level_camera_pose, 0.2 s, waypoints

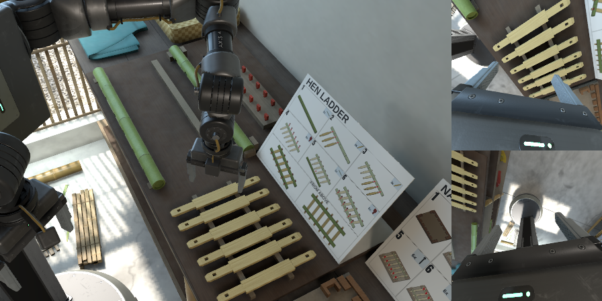R -294 669 388, 0 100 0, -48 0 -88, 110. L -19 894 714, -2 100 3, 97 3 -25, 110. Base. Camera 1092, 0 74 67, 100 0 0
R426667347500600500452500412110 L495723429498600503597503475110 B500500500

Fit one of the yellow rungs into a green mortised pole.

L488733432499600502583502444110
